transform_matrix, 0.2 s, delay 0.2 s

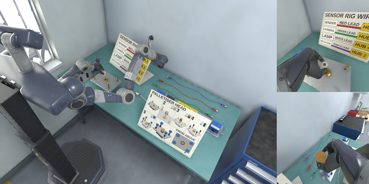R 690 -444 344, 57 11 -81, 18 -98 0, 23, tips 15 20 124, 15 72 125, 6 45 63, -10 43 56, -22 42 51. L 546 -22 156, 28 -43 -86, -84 -54 0, 9, tips 15 -29 124, 15 -62 125, 6 -45 63, -10 -43 56, -22 -42 51. Base. Camera -296 -754 1176, 59 29 -76, 48 -88 4
right matrix: 0.799 0.184 0.572 0.690 0.148 -0.983 0.110 -0.444 0.583 -0.004 -0.812 0.344; gripper: 0.023; thumb: 0.015 0.020 0.124; index: 0.015 0.072 0.125; middle: 0.006 0.045 0.063; ring: -0.010 0.043 0.056; little: -0.022 0.042 0.051
left matrix: 0.468 -0.839 0.276 0.546 -0.719 -0.544 -0.433 -0.022 0.514 0.005 -0.858 0.156; gripper: 0.009; thumb: 0.015 -0.029 0.124; index: 0.015 -0.062 0.125; middle: 0.006 -0.045 0.063; ring: -0.010 -0.043 0.056; little: -0.022 -0.042 0.051
base: 0.000 0.000 0.000

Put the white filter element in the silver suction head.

right matrix: 0.799 0.185 0.572 0.690 0.148 -0.983 0.110 -0.443 0.583 -0.003 -0.812 0.344; gripper: 0.008; thumb: 0.017 0.041 0.119; index: 0.018 0.051 0.120; ring: -0.011 0.042 0.056
left matrix: 0.446 -0.856 0.261 0.548 -0.734 -0.516 -0.441 -0.033 0.513 0.005 -0.858 0.130; gripper: 0.000; thumb: 0.017 -0.049 0.118; index: 0.018 -0.043 0.118; middle: 0.006 -0.045 0.062
